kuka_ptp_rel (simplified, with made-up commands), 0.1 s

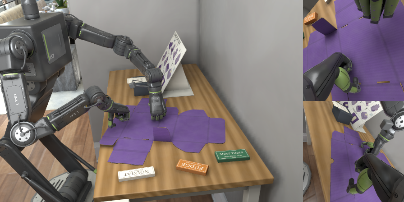R joints 11 27 -28 116 43 -73 -16, 387 -91 34, 0 3 -100, 57 82 3, 10, tips 16 18 107, 20 42 63, 6 44 74, -10 40 66, -21 39 60. L joints 68 9 -90 57 76 -66 -21, 518 37 -2, -14 43 -89, -31 84 46, 8, tips 16 -18 107, 21 -42 63, 7 -40 70, -10 -40 66, -22 -39 60. Torso joints 460. Base. Camera 783 -1137 701, -20 87 -45, 98 19 -6

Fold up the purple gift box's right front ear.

R: PTP_REL {A1 0.71, A2 0.77, A3 1.89, A4 1.82, A5 1.67, A6 -2.58, A7 0.58}
R: GRIP(9.4)
L: PTP_REL {A1 0.04, A2 0.02, A3 0.01, A4 0.07, A5 0.01, A6 -0.05, A7 0.04}
L: GRIP(9.4)
